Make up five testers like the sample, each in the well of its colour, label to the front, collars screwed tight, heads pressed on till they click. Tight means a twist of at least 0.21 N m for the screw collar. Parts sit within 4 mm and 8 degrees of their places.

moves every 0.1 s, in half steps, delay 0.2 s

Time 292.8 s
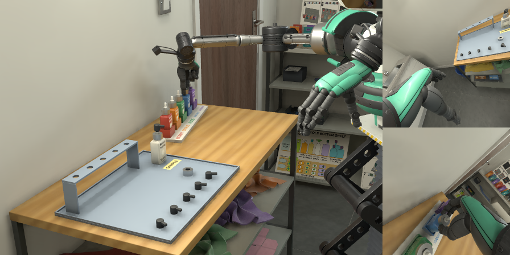C520 R487630714500600500501500600024t516526624i525566625m506566625r490543555l478542550e570584706 L568590496500600501598499518096t515512623i521394624m504394625r487393622l472396602e651597476

R502498500500402500500t500494500i500506500m500507500r500499502l500499501
R500500500498402500500t499495500r500498504l501497503
R500500500498402500500t499497500i499504500r500496505l500499504
R500498498498402500500i499502500r500498506l500499503
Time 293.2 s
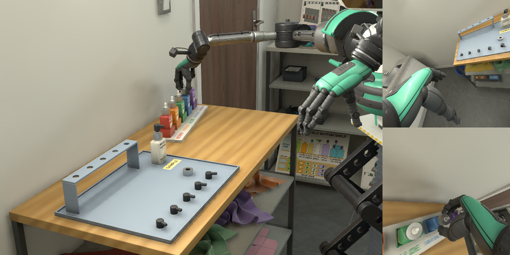C520 R487630714501600500441500581033t516522624i525570625m506571625r490543556l478541551e582582717 L568590496500600501598499518096t515512623i521394624m504394625r487393622l472396602e651597476

R500498500498404502500l500500506
R500498502498406502500
R500498502498408502500r500500502
R498498502498410502500r500500502
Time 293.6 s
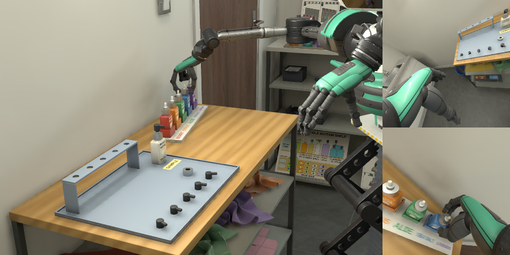C520 R487631714501600500403501523037t515520624i524573625m506573625r490540563l478539557e593579722 L568590496500600501598499518096t515512623i521394624m504394625r487393622l472396602e651597476

R498498502498410502500r500500502e470502488
R498498502498408502500r500500502
R496496501498408502500
R498502500500410500500
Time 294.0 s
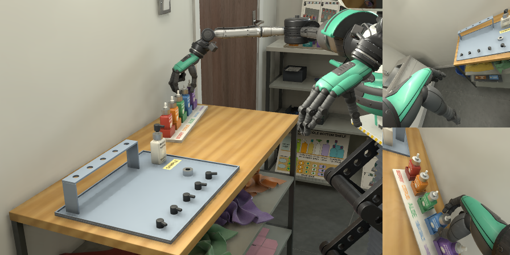C520 R487630714501600501410501457038t515520624i524573625m506573625r490540565l478540559e592579722 L568590496500600501598499518096t515512623i521394624m504394625r487393622l472396602e651597476

R498500498500426500500
R500498498500460500500
R502498498500488498500
hold
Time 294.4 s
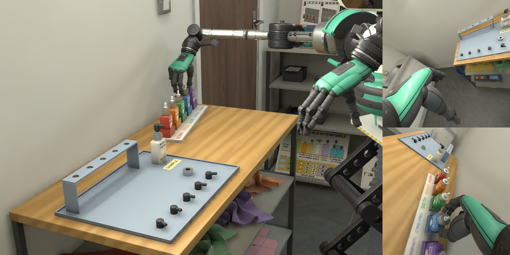C520 R486630714499600500447499415038t515520624i524573625m506573625r490540566l478540559e576582712 L568590496500600501598499518096t515512623i521394624m504394625r487393622l472396602e651597476

R500500500
hold
hold
Rt500505500i500495500m500495500
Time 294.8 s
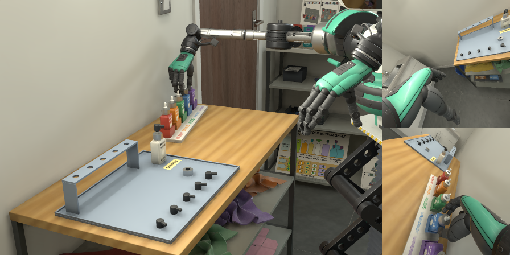C520 R486630714500600500449500414038t515520624i524573625m506573625r490540566l478540559e574582710 L568590496500600501598500518096t515512623i521394624m504394625r487393622l472396602e651597476

hold
Rt500505500i500495500m500495500
Rt500504500i500495500m500495500
Rt500504500i500495500m500495500
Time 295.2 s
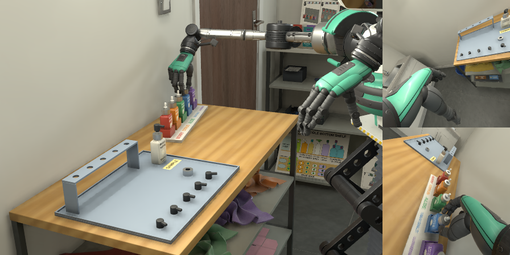C520 R486630714500600500449500414029t515524624i524569625m506569625r490540566l478540559e573582710 L568590496500600501598499518096t515512623i521394624m504394625r487393622l472396602e651597476

Rt500504500i500495500m500495500
Rt500503499i500499499m500498499
R500500500500504500500t500508498i499497499m500497498r500500498l501500499
R500500502500526500500t501514496i499495498m500494497r500500497l501500497
R500500502500552500500t501515496i499493498m500493497
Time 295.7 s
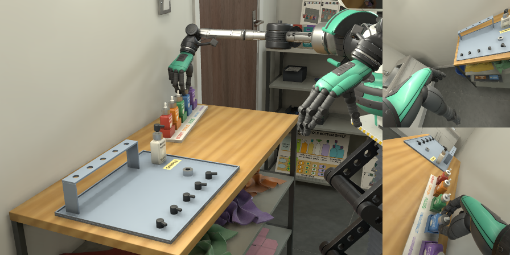C520 R486630714500600500449500414024t515526625i524565626m506566626r490540566l478540559e573582710 L568590496500600501598499518096t515512623i521394624m504394625r487393622l472396602e651597476

R502500502500576502500i499493498r500500497
R502500500500592502500r500500497l501500498
R502498500500594502500m499493498l501501498
R502500498500590502500r500500497l500501498
